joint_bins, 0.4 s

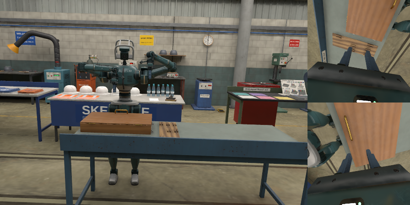R joints 106 28 -89 135 100 -89 18, 283 -68 310, 13 -1 -99, 99 -2 13, 45. L joints 130 63 -93 114 110 -103 -38, 385 271 465, 22 -1 -98, -97 3 -22, 40. Torso joints 485. Base. Camera 2490 272 663, -98 2 -20, 1 100 3

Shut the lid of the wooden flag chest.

done
